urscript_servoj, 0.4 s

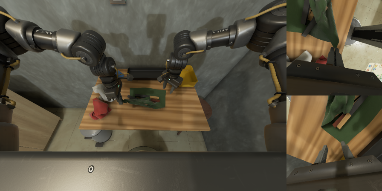R joints 106 19 -117 105 -65 10 40, 508 -156 117, 0 0 -100, 72 69 0, 44. L joints 105 25 -104 125 -66 14 100, 394 119 154, -15 -15 -98, -99 1 15, 2. Torso joints 715. Base. Head 0 55. Camera 122 0 600, 57 0 -82, 0 -100 0
servoj([1.8577, 0.3397, -2.0407, 1.8264, -1.1423, 0.1712, 0.6941]) # right
rq_move(153) # right
servoj([1.8306, 0.4428, -1.8159, 2.1770, -1.1485, 0.2431, 1.7530]) # left
rq_move(249) # left
set_torso([0.715])
set_base([0.000, 0.000, 0.0000])
set_head([0.0006, 0.9609])

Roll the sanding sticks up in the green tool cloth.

servoj([1.8570, 0.3383, -2.0415, 1.8244, -1.1423, 0.1720, 0.6909]) # right
servoj([1.7751, 0.4478, -1.8409, 2.3046, -1.0999, 0.1395, 1.8490]) # left
rq_move(242) # left
set_base([0.000, 0.000, 0.0001])
